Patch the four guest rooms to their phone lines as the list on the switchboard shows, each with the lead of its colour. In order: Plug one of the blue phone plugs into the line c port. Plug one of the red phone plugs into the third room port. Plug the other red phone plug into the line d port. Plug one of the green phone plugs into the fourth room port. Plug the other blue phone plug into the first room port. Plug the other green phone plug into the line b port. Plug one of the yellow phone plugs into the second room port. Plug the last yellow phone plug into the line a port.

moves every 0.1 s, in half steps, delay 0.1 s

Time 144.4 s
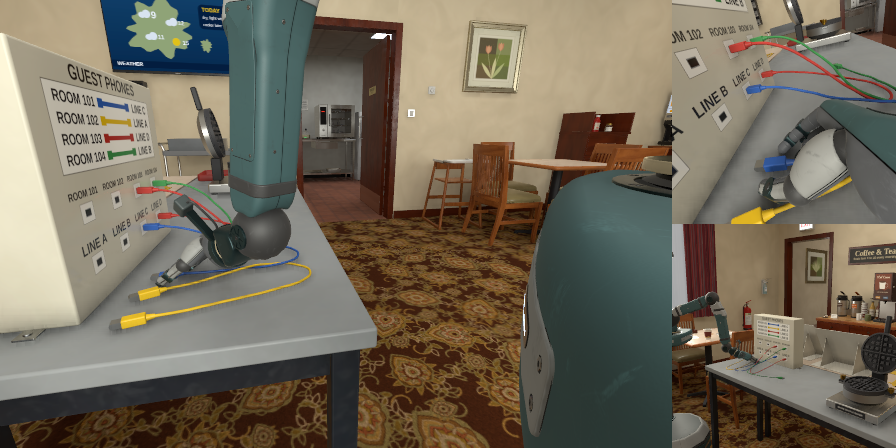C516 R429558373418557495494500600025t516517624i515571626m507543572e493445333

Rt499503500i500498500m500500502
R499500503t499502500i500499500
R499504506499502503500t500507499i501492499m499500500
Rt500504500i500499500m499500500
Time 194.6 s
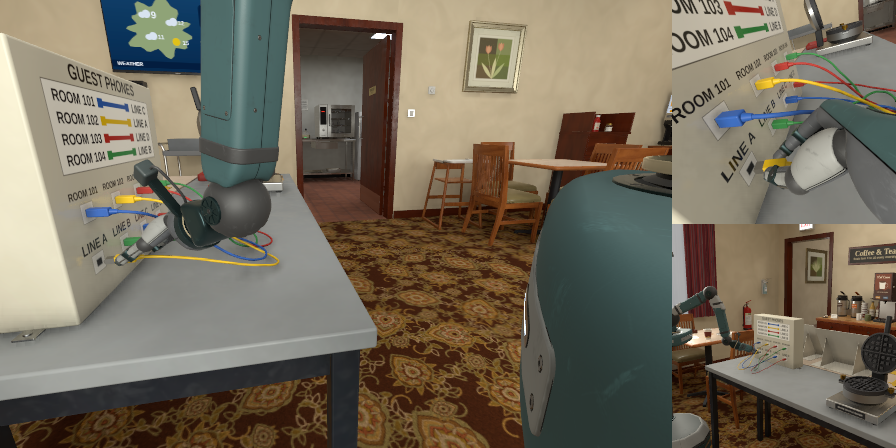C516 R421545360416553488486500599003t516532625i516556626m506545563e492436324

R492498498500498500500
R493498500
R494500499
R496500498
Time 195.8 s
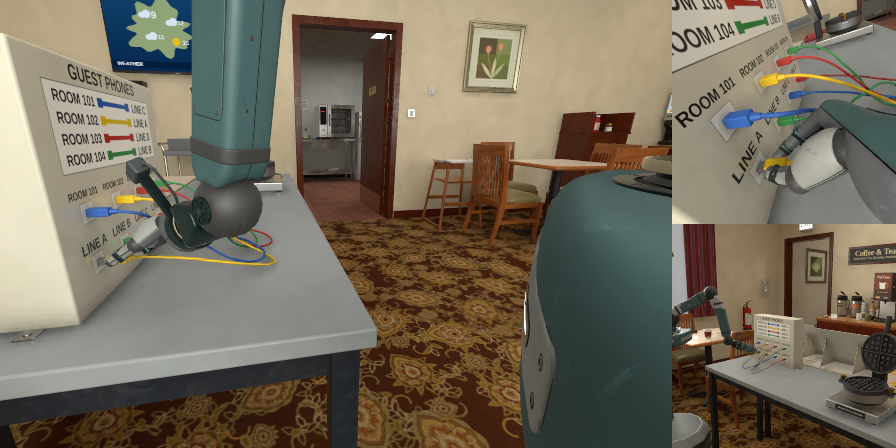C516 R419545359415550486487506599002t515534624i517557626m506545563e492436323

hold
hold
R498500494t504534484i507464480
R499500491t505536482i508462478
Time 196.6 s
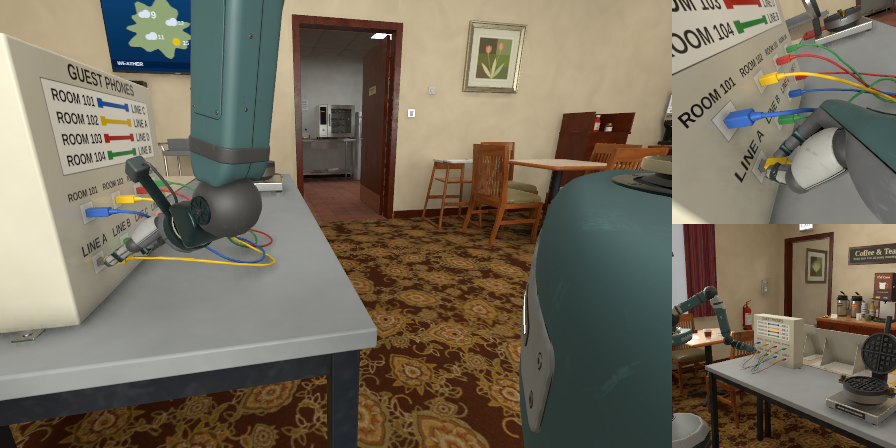C516 R418545358414550486487507599001t515535624i516557626m506545563e491436322

R479500490500496500500
R479502490
R480502492
hold
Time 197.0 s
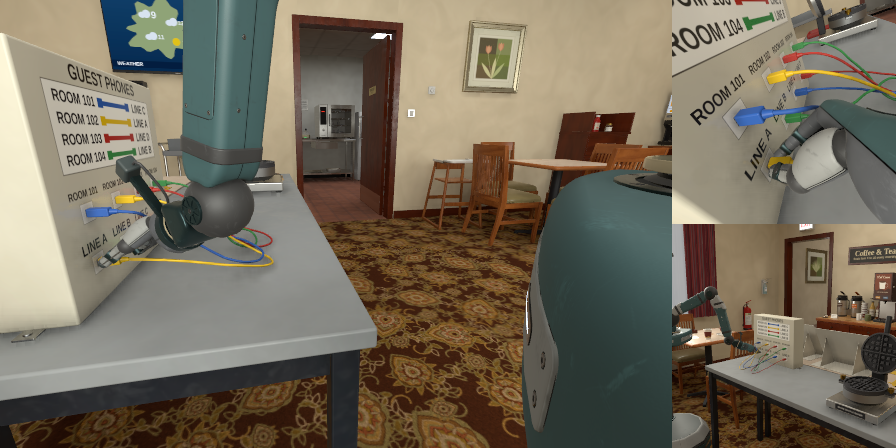C516 R416545357415550484486507599000t513538623i515559627m507545563e491436321

R486502493
hold
Rt507532484i509458477
R492502498t507530486i508460480
R498502501500500500500t507528487i508462481
R498502501t505520492i505472487m500500502
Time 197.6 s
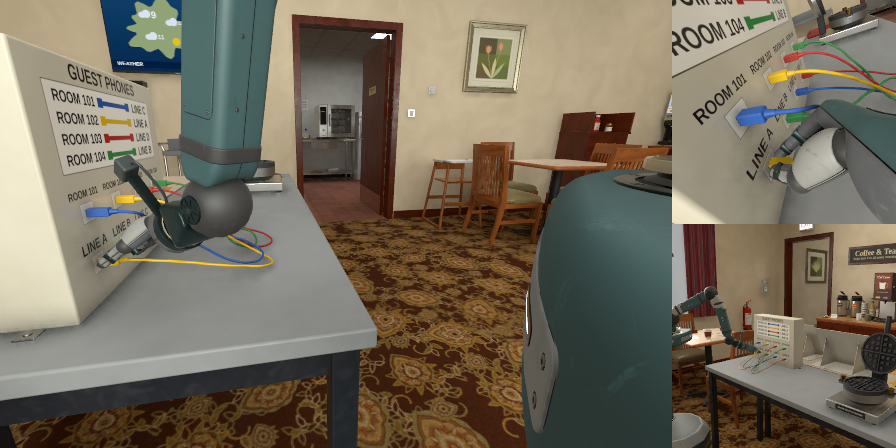C516 R416545357415550484486507599000t512537623i515559627m506545563e491436321

Rt504504498i502491495m500499503
Rt503493500i500506498m500499509
Rt502491501i498508499m500499506
R497500499500500500500t502491501i499508499m500500503
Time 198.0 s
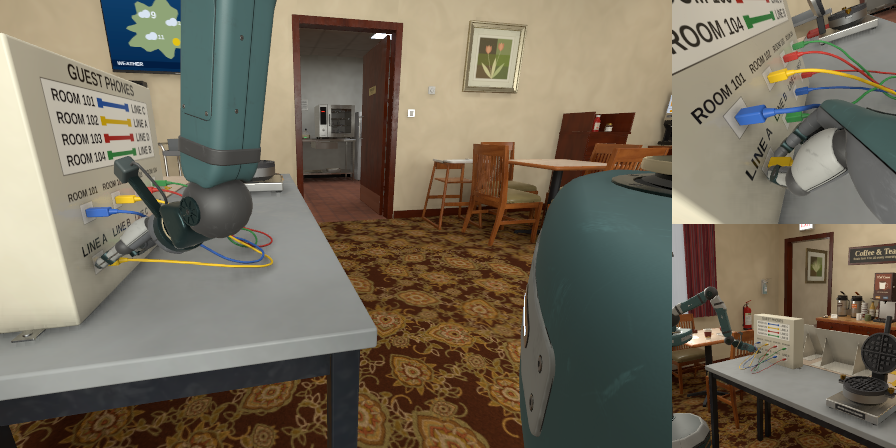C516 R415545357415550484486507599004t514534623i516561625m507544569e491436322

Rt502491502i499506500m500500502
hold
Rt502494501m500500502
Rt503495501m500500502
Ri499499500
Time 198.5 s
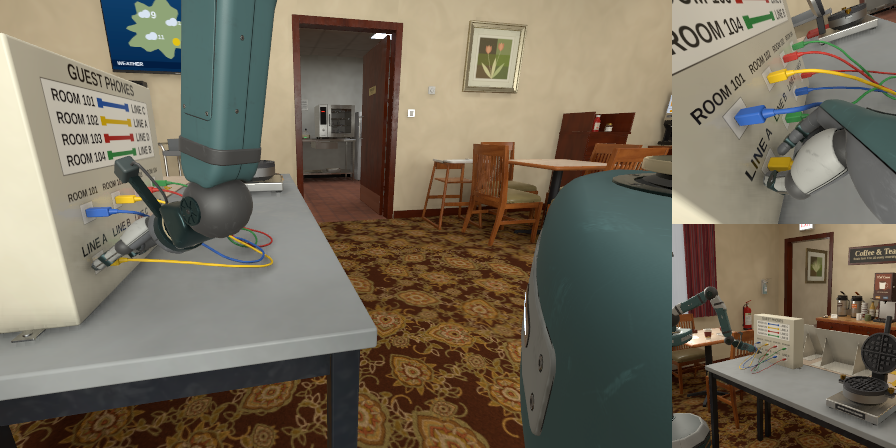C516 R416545357415550484486507599014t514527624i515568625m507544572e491436322

hold
Ri500498500m500500501
R500498500t504497501i500498500
R511484498i500498500
R523468495500502500500i500498500
R535468477500500500500t500501500
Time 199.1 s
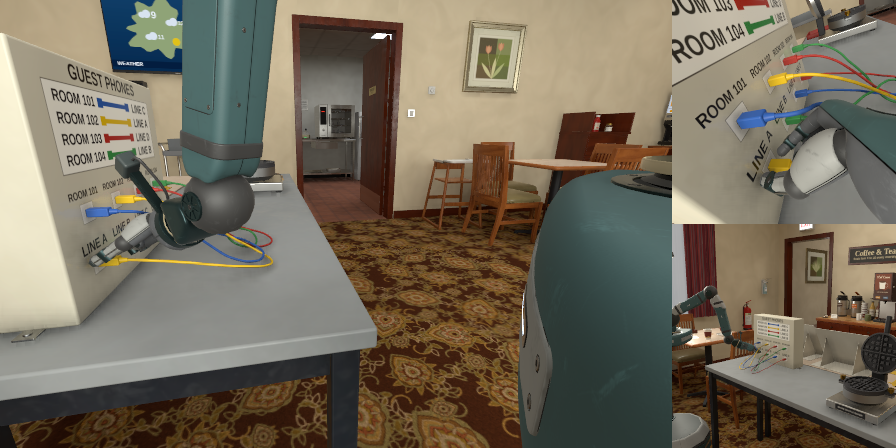C516 R417543356415550485486507599015t517525625i515566625m507544574e491435321

R541474456500496500500t498503499
R545476444502494499500i500499500
R552474444502494496500
R559460459504494492500t499501500i501500500
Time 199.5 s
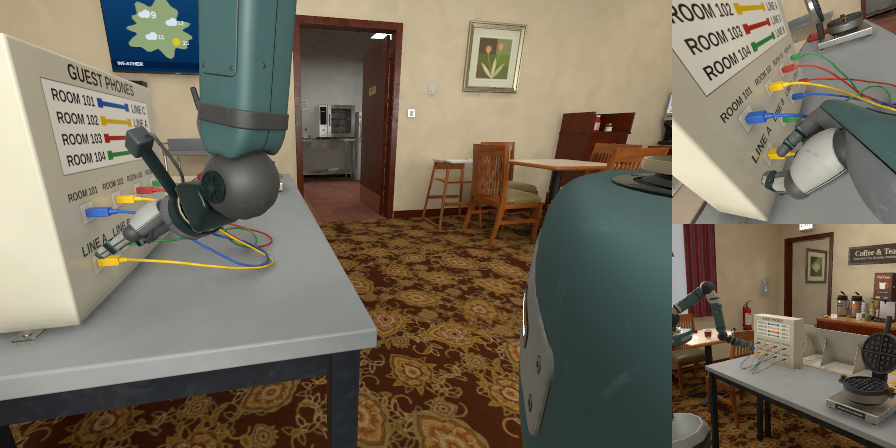C516 R427536347415550483484506598012t516527624i515565625m507544574e496427317

R561446477508496490500t499494500i500507500
R564436499510498486500t500491500i500510500
R563434516512500482500t500492500
R557438529511502481500
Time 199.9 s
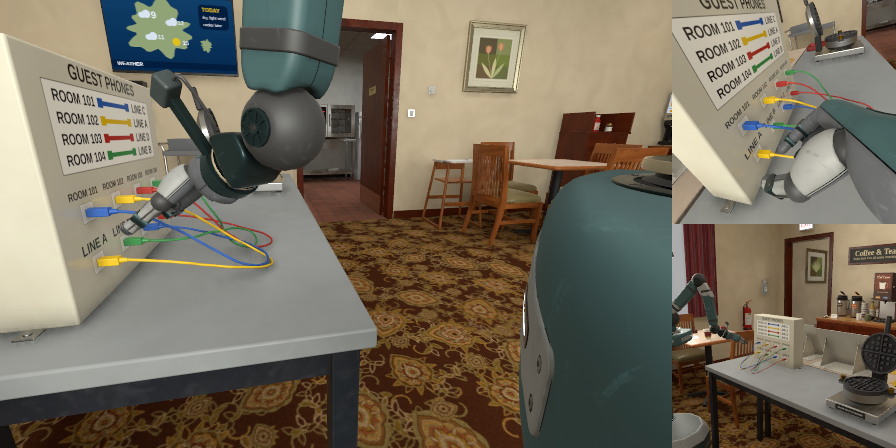C516 R441525344420559485483501598022t515521624i515572625m507544574e508414311

R549444535511504483500
R537456531508502487500
R525470524505502490500
R514484515
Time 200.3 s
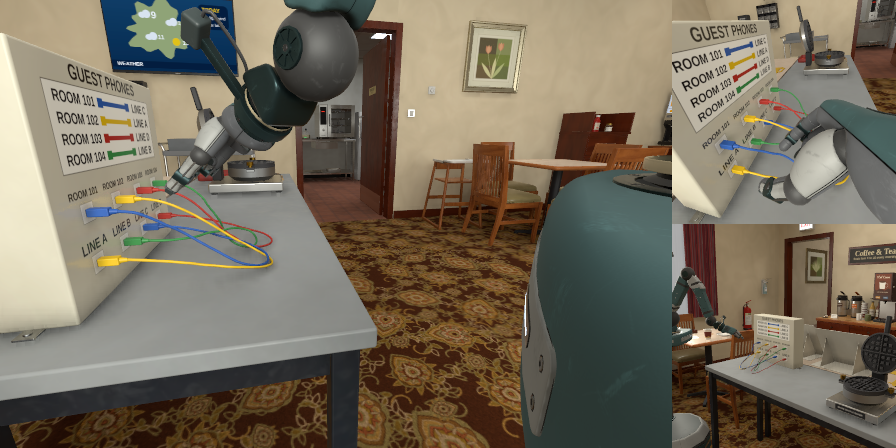C516 R451514351427568491484496599025t515519624i515575625m507544574e524403305

hold
hold
hold
hold
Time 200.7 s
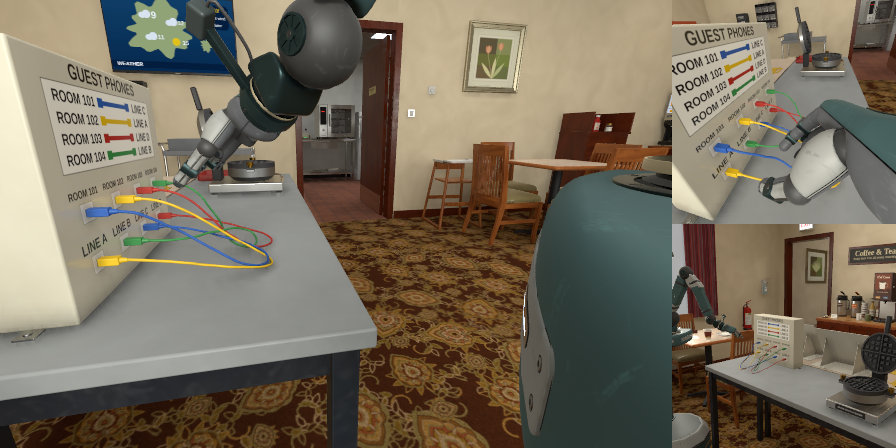C516 R452513352428569492485496599025t515519624i515575625m507544574e527402303

hold
hold
hold
hold
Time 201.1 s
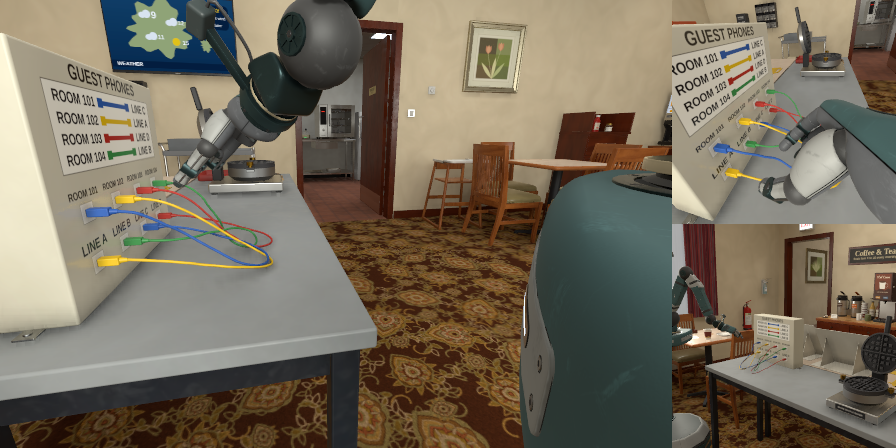C516 R452513352428569492485496599025t515519624i515575625m507544574e527402304

hold
hold
hold
hold
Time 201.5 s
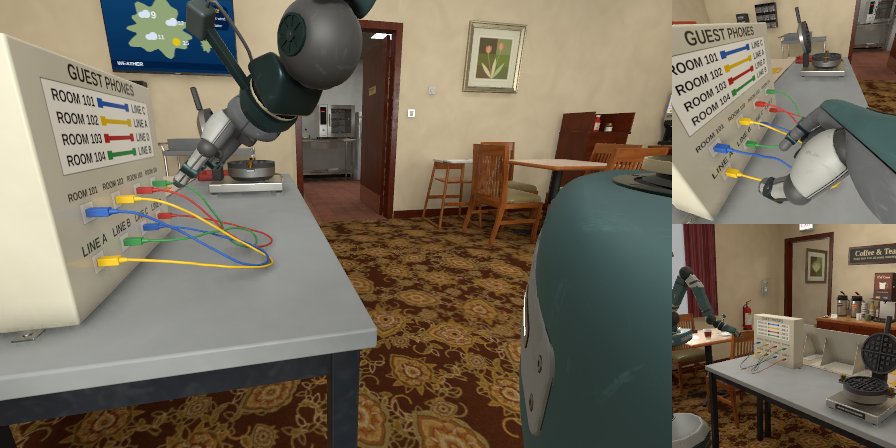C516 R452513352428569492485496599025t515519624i515575625m507544574e527402304

done
